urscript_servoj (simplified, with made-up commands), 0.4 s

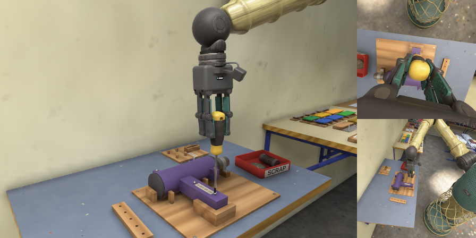R joints 155 66 18 130 -71 -71 -97, 510 -371 227, -9 6 -99, 62 78 -1, 31. Torso joints 710. Base. Camera 344 240 411, 38 -89 -25, -92 -39 1
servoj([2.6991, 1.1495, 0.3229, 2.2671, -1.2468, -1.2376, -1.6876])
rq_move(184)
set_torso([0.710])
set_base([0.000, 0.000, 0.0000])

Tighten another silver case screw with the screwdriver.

servoj([2.8591, 1.2099, 0.1643, 2.3221, -1.3112, -1.1484, -0.8632])
rq_move(204)
set_torso([0.711])
set_base([0.000, 0.000, 0.0002])
